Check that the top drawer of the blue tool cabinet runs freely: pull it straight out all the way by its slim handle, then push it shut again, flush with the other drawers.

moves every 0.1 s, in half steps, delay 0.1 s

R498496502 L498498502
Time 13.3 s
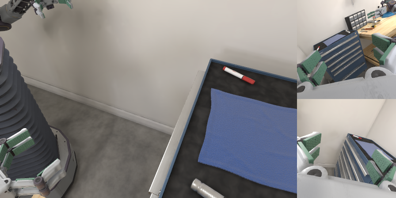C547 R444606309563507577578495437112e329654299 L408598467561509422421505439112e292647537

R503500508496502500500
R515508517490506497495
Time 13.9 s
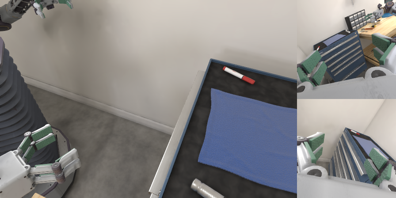C547 R453613318570517569571481432102e329654299 L408598467561509422421505439112e292647537

R556542564467520492500
R555544568468520494495
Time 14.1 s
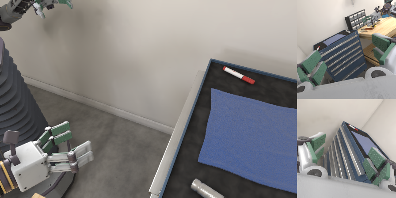C547 R460618325576523561565470431099e329654299 L408598467561509422421505439112e292647537

R553542566468518494500e511486483
R550540564470516494500e516478473
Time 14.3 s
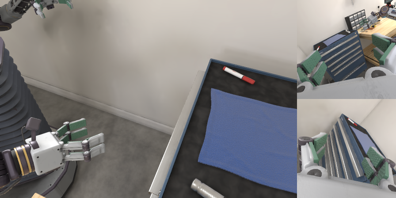C547 R466623332580528553560460431094e331653298 L408598467561509422421505439112e292647537

R546538559472516494496e524478472 L496496500
R542536557475516492500e532484480
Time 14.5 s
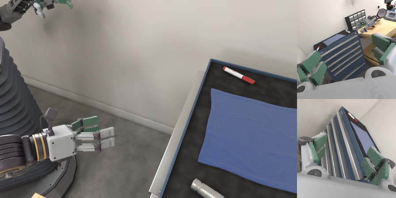C547 R471627339583531546555452432090e333650294 L408598467561509422421505439112e292647537

R540534553475514492500
R538532553474514494496
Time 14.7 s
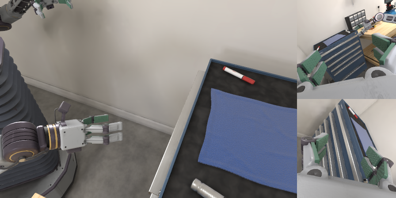C547 R476631344587532538550444434090e337650294 L408598467561509422421505439112e292647537

R540532551476514494500
R540532551476514494496
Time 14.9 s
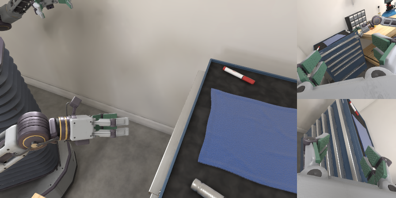C547 R481635350589533531545437437086e342653298 L408598467561509422421505439112e292647538

R542534551474516494500
R544536553472516494496e556536564
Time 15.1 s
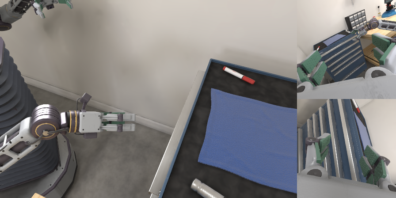C547 R485639356591534523540430441082e348658304 L408598467561509422421505439112e292647538

R546538553470518494500e555534570
R548538554469518492496e552532580
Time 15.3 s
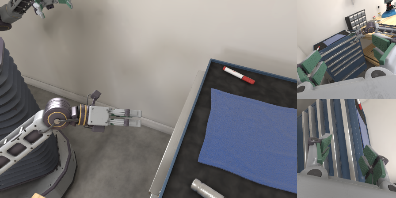C547 R491643362593533513535423447078e353661311 L408598467561509422421505439112e292647538

R550536552467518492500e550530586
R549534548467518492495e548524584
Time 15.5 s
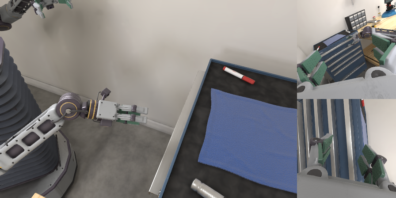C547 R498648369595530500527414457071e358664320 L408598467561509422421505439112e292647537

R547532542469518492500e541524597
R548528536468520494496e532520609
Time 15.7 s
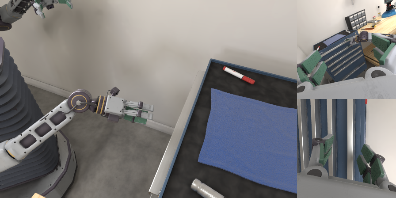C547 R502651372596528493523410464068e362667330 L408598467561509422421505439112e292647538

R546526531468518494500e535508593
R544522525467518492497e539498569
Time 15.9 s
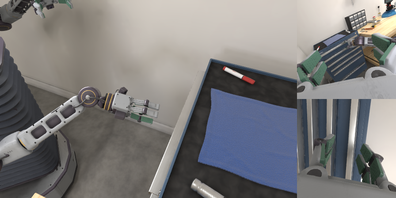C547 R507654376596524483519405473064e366668340 L408598467561509422421505439112e292647538

R539518513469518492500
R536512505472516494500
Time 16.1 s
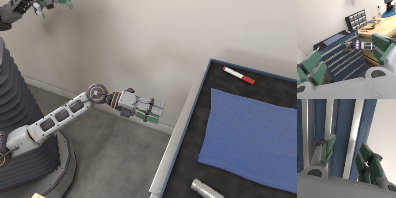C547 R512656378595518474514402484061e370667346 L408598467561509422421505439112e292647538

R528506500478512494500
R520502495482510495500
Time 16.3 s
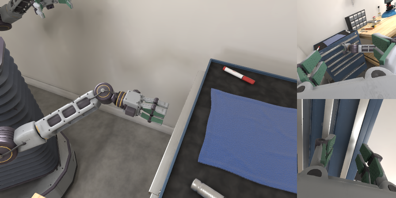C547 R515657378594513468511401492061e373666349 L408598467561509422421505439112e292647538

R512500497490506497500
hold
